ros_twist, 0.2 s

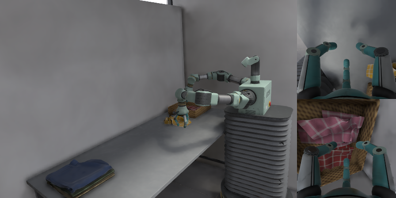R 724 -181 928, 36 -1 -93, 79 -54 31, 56, tips 0 -36 146, 31 18 147, -31 18 146. L 437 391 894, 0 0 -100, 94 34 0, 56, tips 0 36 147, 31 -18 146, -31 -18 147. Base. Camera -352 1747 1492, 61 -75 -24, -78 -61 -8

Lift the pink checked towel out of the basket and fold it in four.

right_twist: {linear: {x: -0.111, y: -0.010, z: 0.023}, angular: {x: 0.01, y: 0.43, z: 0.00}}
right_gripper: {position: 0.056}
right_thumb: {thumb_x: 0.000, thumb_y: 0.000, thumb_z: 0.000}
right_index: {index_x: 0.000, index_y: 0.000, index_z: 0.000}
right_middle: {middle_x: 0.000, middle_y: 0.000, middle_z: 0.000}
left_twist: {linear: {x: 0.000, y: 0.000, z: 0.000}, angular: {x: 0.00, y: 0.00, z: 0.00}}
left_gripper: {position: 0.056}
left_thumb: {thumb_x: 0.000, thumb_y: 0.000, thumb_z: 0.000}
left_index: {index_x: 0.000, index_y: 0.000, index_z: 0.000}
left_middle: {middle_x: 0.000, middle_y: 0.000, middle_z: 0.000}
cmd_vel: {linear: {x: 0.000, y: 0.000}, angular: {z: 0.00}}
